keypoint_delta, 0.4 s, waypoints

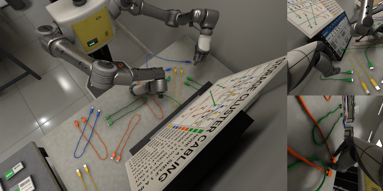R -68 927 438, -33 71 62, -88 0 -47, 14, tips 15 29 134, 16 71 135, 7 47 80, -11 43 72. L 299 749 528, -8 97 -24, 11 25 96, 14, tips 15 -29 134, 16 -73 135, 7 -47 80, -11 -44 71. Base. Camera 941, -1 93 38, 100 1 0

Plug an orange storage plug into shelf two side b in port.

R500502500494501497506500504t501505500i501495500m500500500r500500500 L500501500501500503500498495t500500500i500500500m500500500r500500500 B500500500
